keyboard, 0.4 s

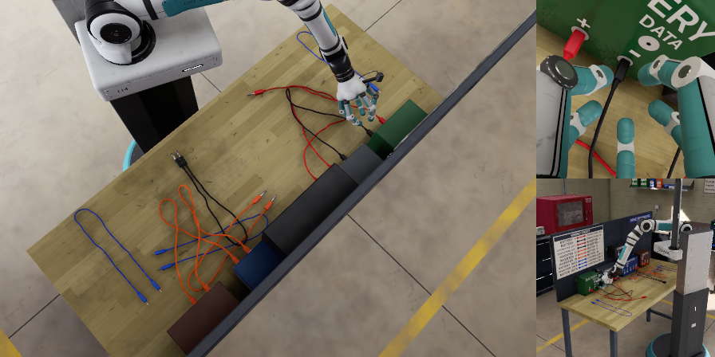R 363 1253 626, 49 66 -56, -85 24 -47, 46, tips 0 -31 147, 30 -10 147, 18 25 147, -18 25 147, -30 -10 146. Base. Camera 1351, 4 95 31, 100 -4 0

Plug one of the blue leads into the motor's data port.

> a25 r9 w4 e6 x14 thumb 0 7 -3 index -11 3 -4 middle -6 -8 -4 ring 7 -8 -3 little 9 3 -3
